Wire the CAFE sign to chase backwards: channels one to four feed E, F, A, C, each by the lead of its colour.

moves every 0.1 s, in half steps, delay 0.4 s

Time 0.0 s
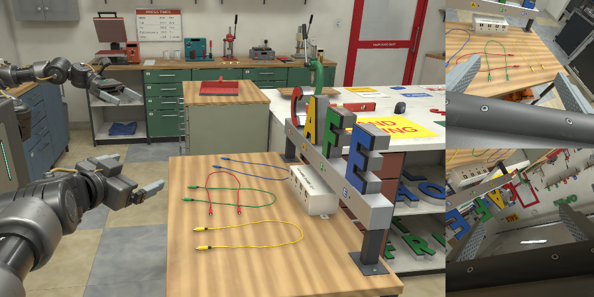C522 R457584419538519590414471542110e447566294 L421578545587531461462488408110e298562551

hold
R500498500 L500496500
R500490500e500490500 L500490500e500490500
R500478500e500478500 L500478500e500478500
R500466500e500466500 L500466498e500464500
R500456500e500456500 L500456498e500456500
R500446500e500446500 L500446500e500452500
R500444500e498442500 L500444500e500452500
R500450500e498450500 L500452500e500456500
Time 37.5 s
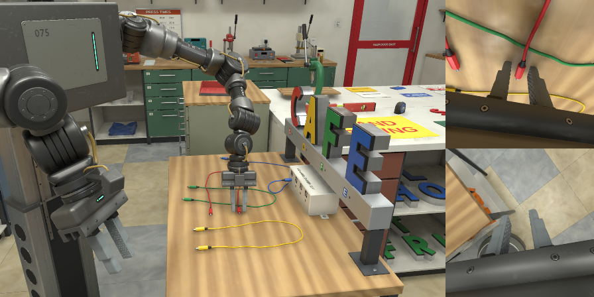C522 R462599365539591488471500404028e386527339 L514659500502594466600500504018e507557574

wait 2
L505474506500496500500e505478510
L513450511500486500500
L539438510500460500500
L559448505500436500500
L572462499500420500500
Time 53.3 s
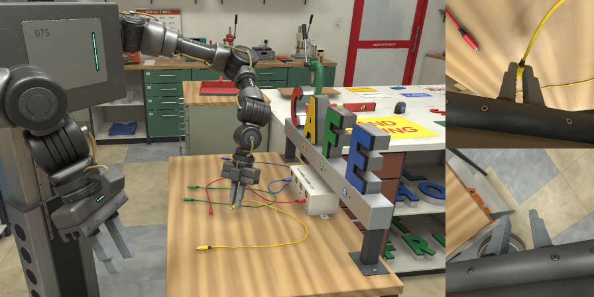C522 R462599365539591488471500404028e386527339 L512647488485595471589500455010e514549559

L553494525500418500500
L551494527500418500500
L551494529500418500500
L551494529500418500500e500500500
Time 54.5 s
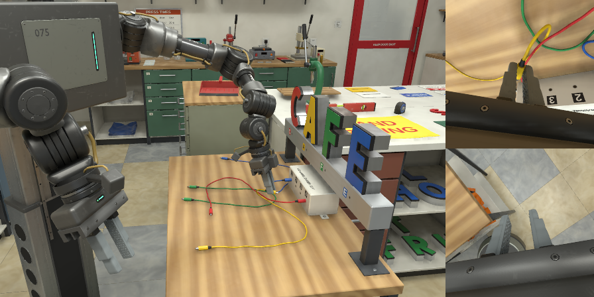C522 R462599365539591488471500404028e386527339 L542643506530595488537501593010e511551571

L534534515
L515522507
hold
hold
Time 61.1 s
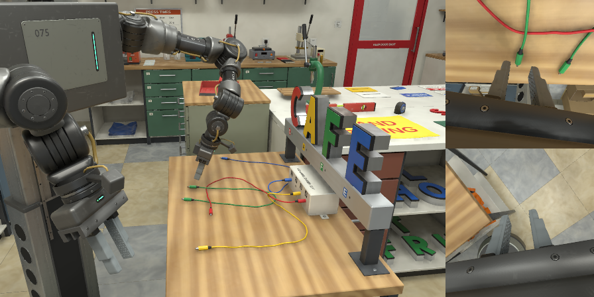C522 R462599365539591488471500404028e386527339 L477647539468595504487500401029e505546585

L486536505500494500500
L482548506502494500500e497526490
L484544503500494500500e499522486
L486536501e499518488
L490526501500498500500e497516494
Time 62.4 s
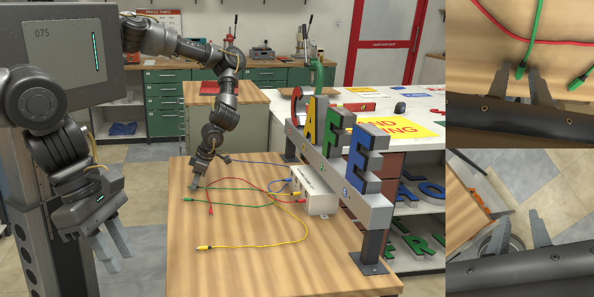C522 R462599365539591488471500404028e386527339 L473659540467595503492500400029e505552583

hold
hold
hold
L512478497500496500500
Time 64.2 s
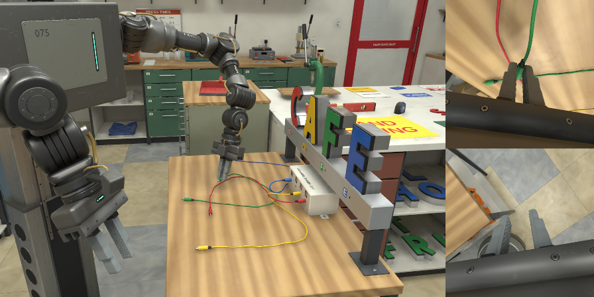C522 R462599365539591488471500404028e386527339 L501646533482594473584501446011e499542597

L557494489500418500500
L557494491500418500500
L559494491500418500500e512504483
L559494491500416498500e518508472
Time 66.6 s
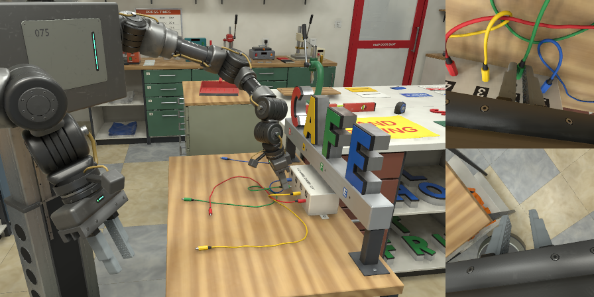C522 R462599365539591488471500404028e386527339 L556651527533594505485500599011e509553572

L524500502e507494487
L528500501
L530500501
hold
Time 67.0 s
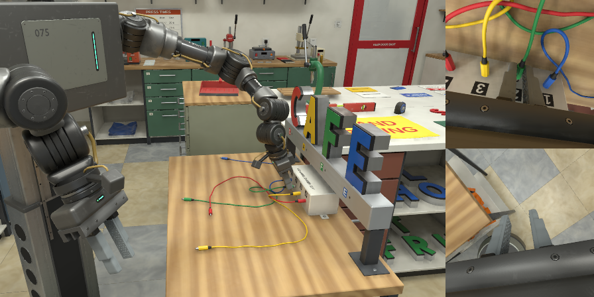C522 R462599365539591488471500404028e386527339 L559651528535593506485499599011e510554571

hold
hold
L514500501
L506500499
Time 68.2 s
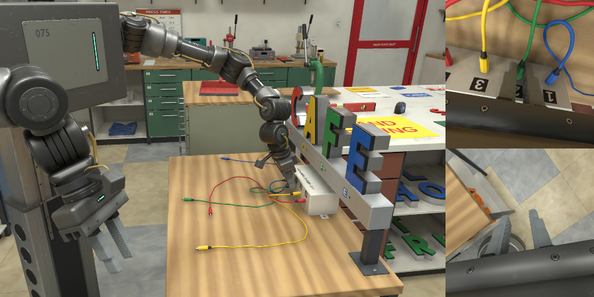C522 R462599365539591488471500404028e386527339 L561651528535593506485499599011e510553570

hold
hold
hold
hold
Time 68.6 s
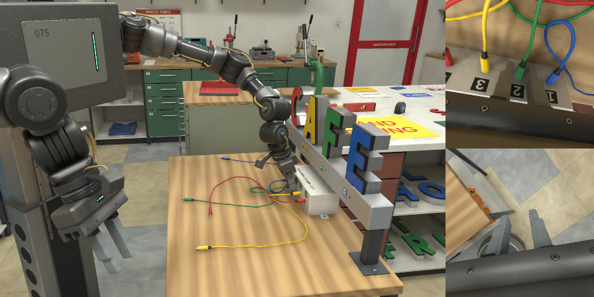C522 R462599365539591488471500404028e386527339 L562651528536593506486499599027e510553570

L482478504500506500500
L463456511500518500500
L447448533500546498500
L441458556500576500500
L442474568500594500500
L448486567498598500500
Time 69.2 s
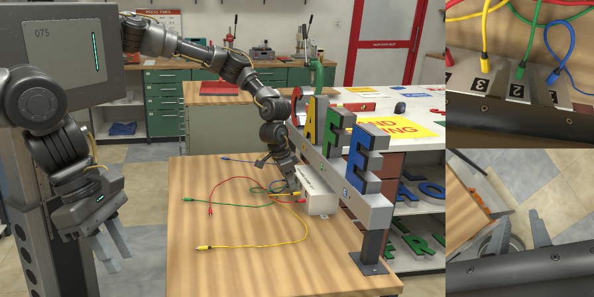C522 R462599365539591488471500404028e386527339 L561650528536593505487499599028e510552571

L456496564498600500500
L461498560498602500500
L461502558498600500500e468470545
L461502558498600500500e480474528
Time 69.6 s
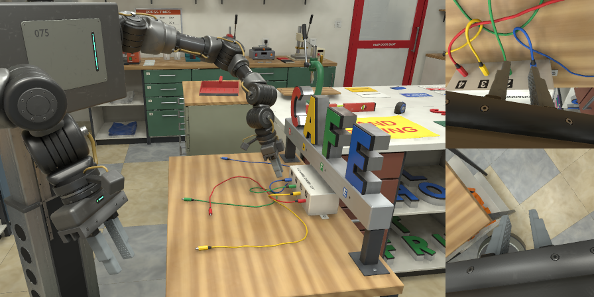C522 R462599365539591488471500404028e386527339 L550641536535593490529499596028e503544591

L461500558498598500500
L461500558500600500500
L459502558500600500500
L461502558500600500500
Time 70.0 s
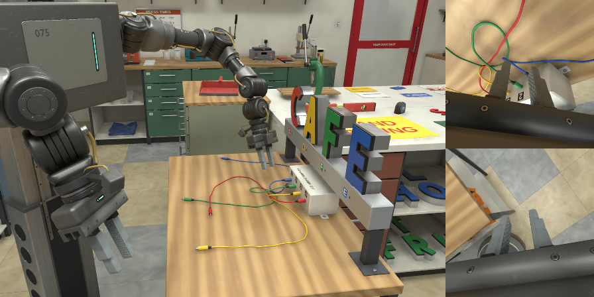C522 R462599365539591488471500404028e386527339 L541641548521593470583500556028e493537605

L461502560498600500500
L462502564500600500500
L462502566500600500500
L462500568500600500500
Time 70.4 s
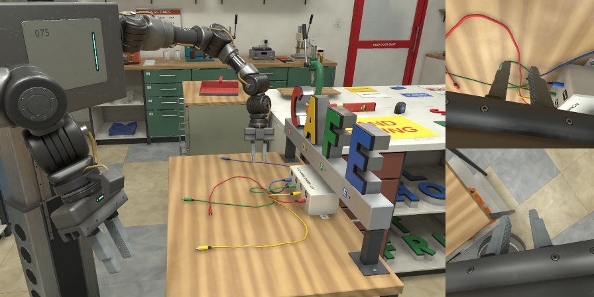C522 R462599365539591488471500404028e386527339 L533641559498593463600500493028e492535606

L462500572500598502500e525494470
L461502578502600502500
L461502582502600500500
L458506586502598500500
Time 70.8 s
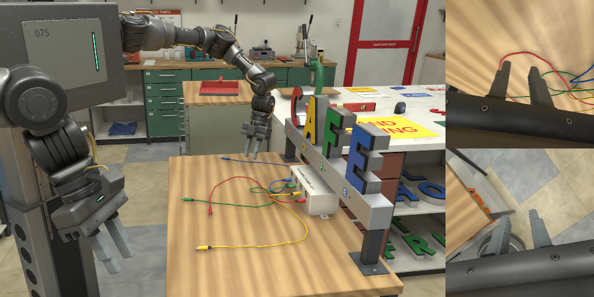C522 R462599365539591488471500404028e386527339 L525641571475593471574499433028e496535602

L456512592502592500500
L454520591502582502500
L460526570500552502500
L472528543500522500500
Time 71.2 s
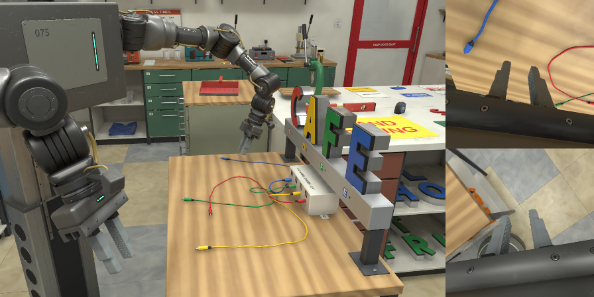C522 R462599365539591488471500404028e386527339 L517642585462592493517499401028e499534598

L486520517
L494508505500500500500
hold
hold
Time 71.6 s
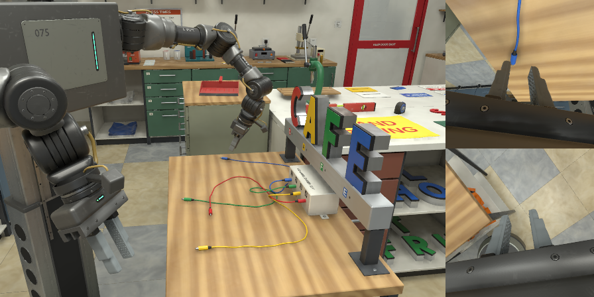C522 R462599365539591488471500404028e386527339 L508645602463592514465500406028e496534602

hold
L492516505500494500500
L485534507500488500500
L479546510502486500500
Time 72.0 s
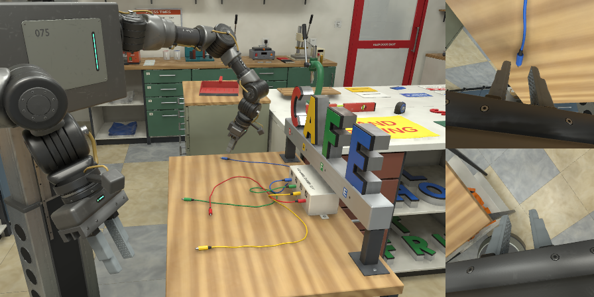C522 R462599365539591488471500404028e386527339 L506648604464592514463500407028e495534603

L481544508500488500500
L484536505
L490524503
L494512501
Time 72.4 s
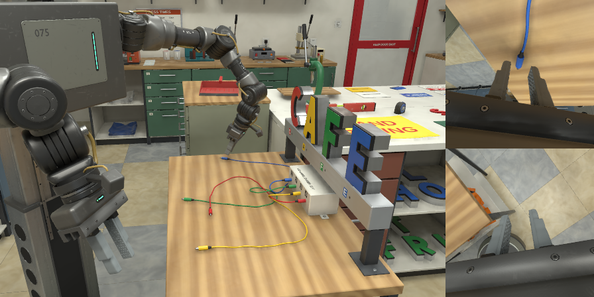C522 R462599365539591488471500404028e386527339 L504652605463592513468500405028e496536602

L498504500
hold
L500500500500500500472
hold
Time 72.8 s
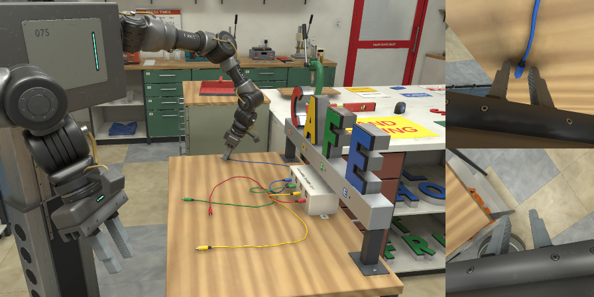C522 R462599365539591488471500404028e386527339 L502658606462592511471500404028e496540601

hold
hold
hold
hold
hold
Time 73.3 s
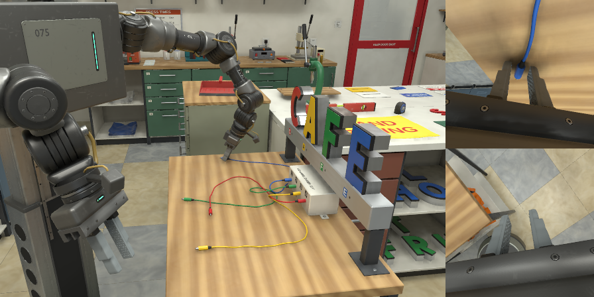C522 R462599365539591488471500404028e386527339 L502659606462592511471500404018e496541601

hold
L507478487500502500500
L515458470500506500500
L533444441502518498500
L542444414504532498500
L552450391508546497500
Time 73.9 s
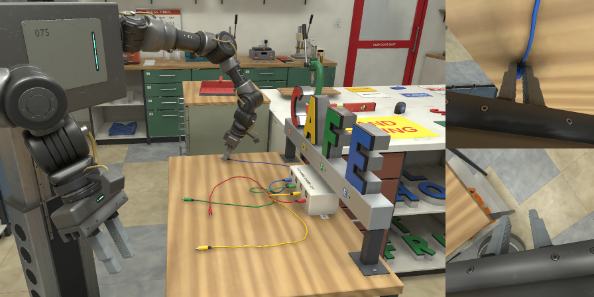C522 R462599365539591488471500404028e386527339 L501659606462592511471500404011e496541601

L555458380508556497500
L555466378508562495500
L555470378508568495500
L555474378507572493500
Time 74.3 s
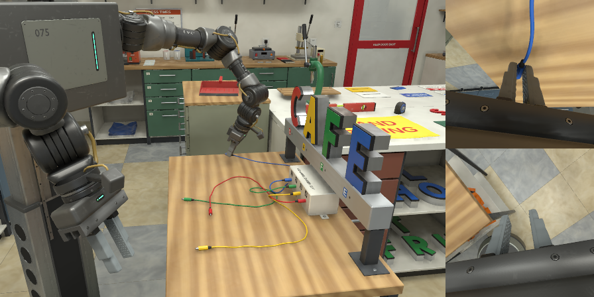C522 R462599365539591488471500404028e386527339 L507649596465592516461501408011e498536600

L557474376505576491500
L557474374503578490500e538484388
L557474372503580488500e530482393
L557476372503582488500
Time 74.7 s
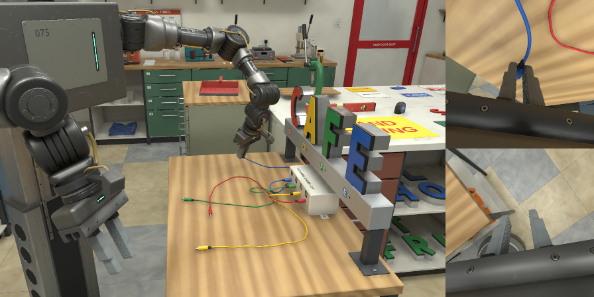C522 R462599365539591488471500404028e386527339 L519642573478592533428507431011e509535584

L557476372501582488500
L557474374499580488500
L556474370495580488500
L554474368495580490500
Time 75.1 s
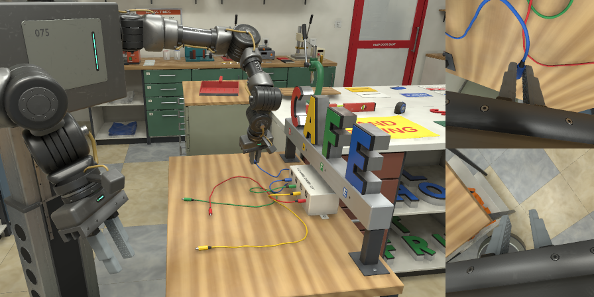C522 R462599365539591488471500404028e386527339 L531637549504591541404514477011e517532562

L554474365493580491500
L554474363493580491500e500492480
L551474361491576493500e501496490
L552474365491570495500e501494484
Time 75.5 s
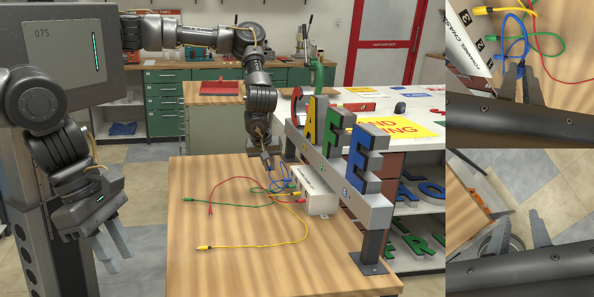C522 R462599365539591488471500404028e386527339 L543632524531590531407522531011e520530547

L552476365489566495500e500490474
L556478364489562495500
L558480370492554497500e497486442
L560486388494544499500e490476417
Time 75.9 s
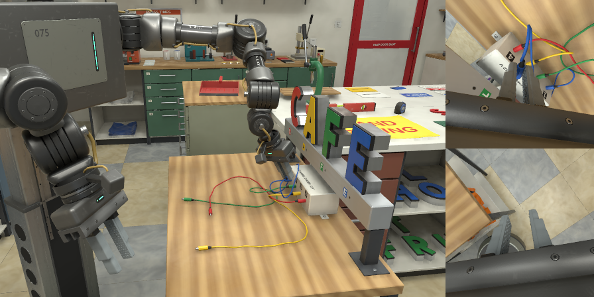C522 R462599365539591488471500404028e386527339 L554627498547588507437528573011e520527541

L560492412494532501500e486474409
L555496445496518500500e485488427
L544502474e490508455
L528504493e494510478
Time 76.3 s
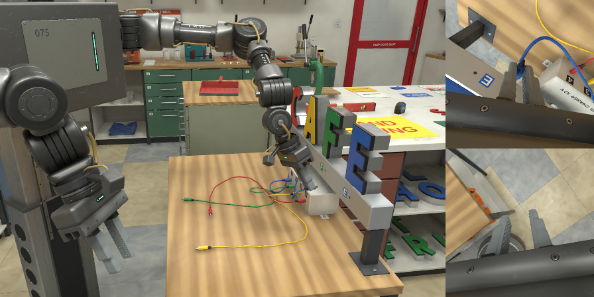C522 R462599365539591488471500404028e386527339 L566623472547586482472534590011e520526533

hold
hold
hold
hold
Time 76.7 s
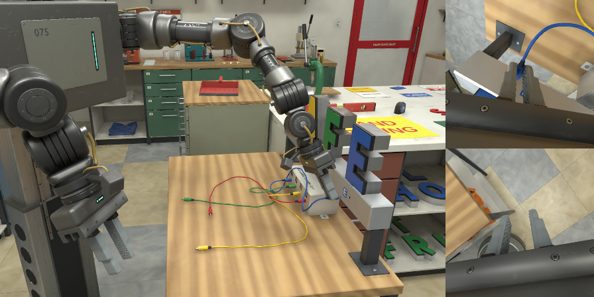C522 R462599365539591488471500404028e386527339 L576622459544586473486536592011e518523518

L502502502486502499500
L506502501474502500500
L511502507478502500500
L512498505
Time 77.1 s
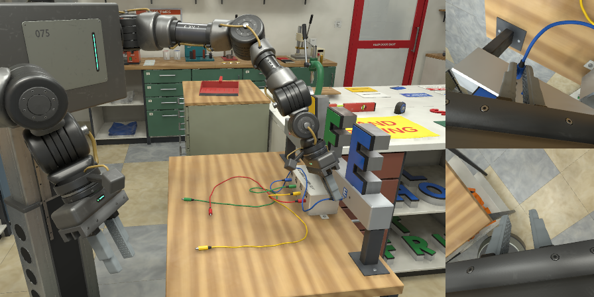C522 R462599365539591488471500404028e386527339 L578622460544586473486536592011e518524517

L514498501
L516498499500500500500
L520500500
L522500502
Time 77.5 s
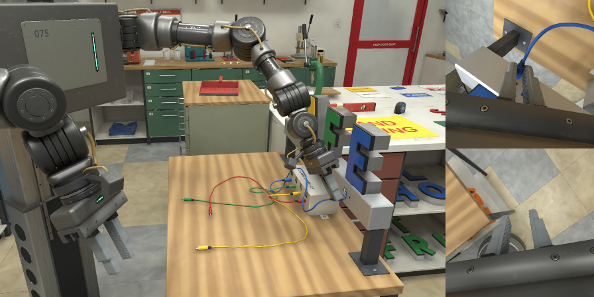C522 R462599365539591488471500404028e386527339 L579623460544582464487546588011e519526524

L526500504
L530500503
L528500503
L522500502
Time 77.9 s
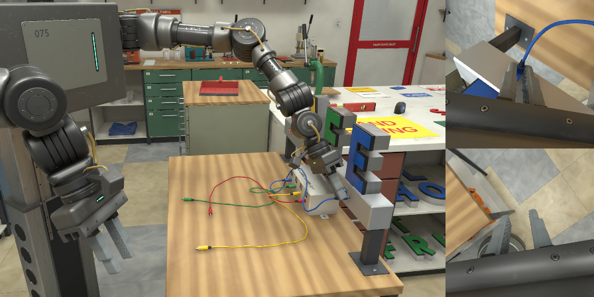C522 R462599365539591488471500404028e386527339 L582622460544582463487547588011e519526523

hold
hold
L512500501
L504500500
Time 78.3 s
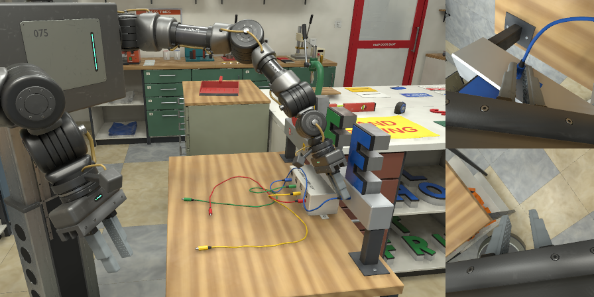C522 R461599365539591488471500404028e386527339 L584622461542582462487547588011e519528522

L500500500
L496500500
hold
hold
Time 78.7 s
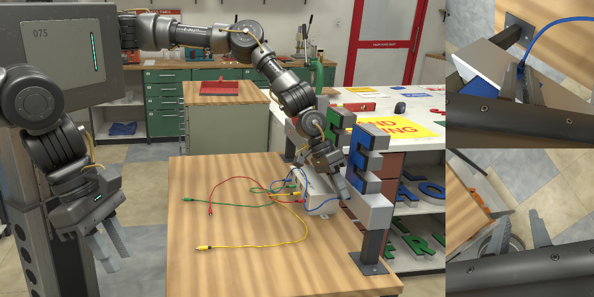C522 R461599365539591488471500404028e386527339 L584622461542582462487547588011e519528522

hold
L498500500
L500500500500500500517
hold
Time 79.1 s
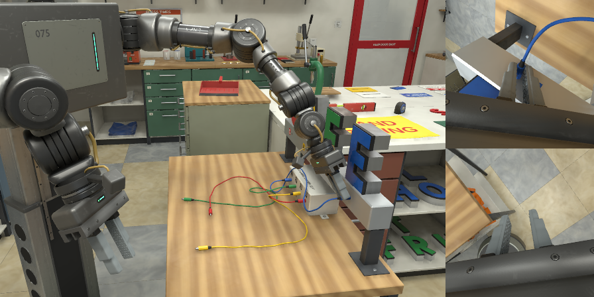C522 R462599365539591488471500404028e386527339 L584622461544582462487547587011e519527523

hold
hold
hold
hold
L479484510500494500500e503470512
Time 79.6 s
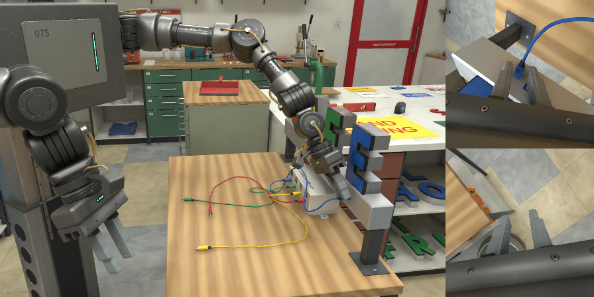C522 R462599365539591488471500404028e386527339 L584622461544582462487547587028e519527522

Re500500500 L456470520502484500500e506448524
L427468531506456501500e504450518
L403482535511428505500e499484492
L399494533513412507500e492510455
L404506529515406507500e481540421
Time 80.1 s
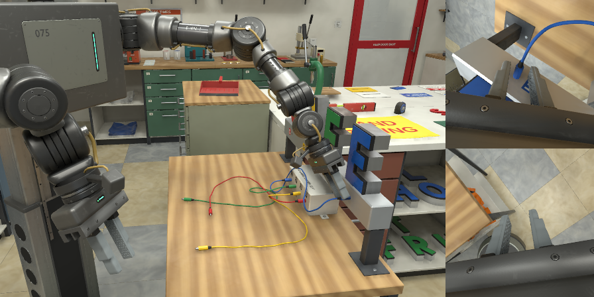C522 R462599365539591488471500404028e386527339 L582621461545582464485547587028e519525523

L412516522513404509500e468546394
L411524520513404513500e457538381
L413522518509402513500e451528384
L413522516507402515500e448524392
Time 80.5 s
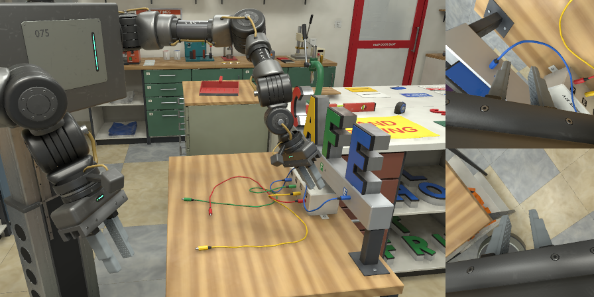C522 R462599365539591488471500404028e386527339 L564618468553585492446541573028e519520523

L413522512505402516500e445516405
L414522506503402516500e446514419
L414526500499404514500e458520440
L417524494497404514500e471524465
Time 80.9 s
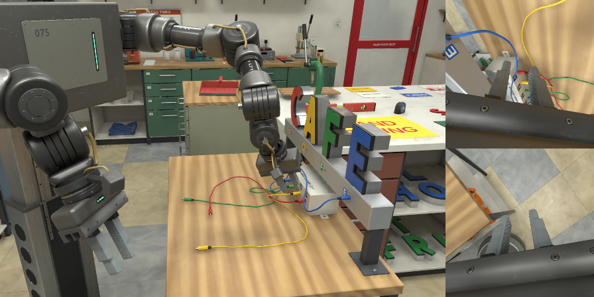C522 R462599365539591488471500404028e386527339 L547622471539588528409531527028e513527503

L417524490493404515500e491520487
L416528486491404513500e510518517
L416528478489404511500e530518541
L415534472489406511500e538530567
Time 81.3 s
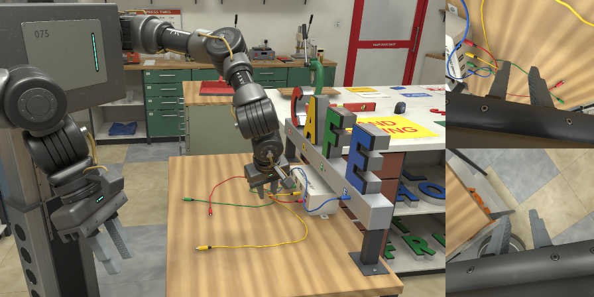C522 R462599365539591488471500404028e386527339 L531626471505590543408522466028e504530487

L416538460487404509500
L415542452484406505500
L421546445484414503500
L429550446486426501500
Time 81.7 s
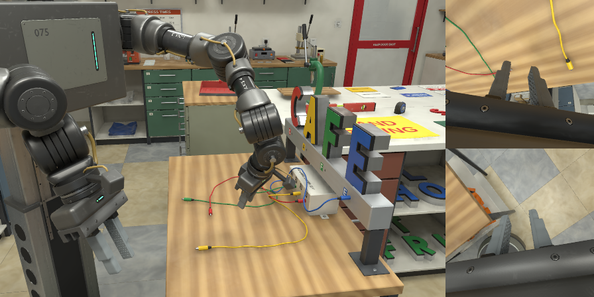C522 R462599365539591488471500404028e386527339 L515632467474592530446512416028e505534489

L446550459490454501500
L466542475496480498500
L483524488
L493510495
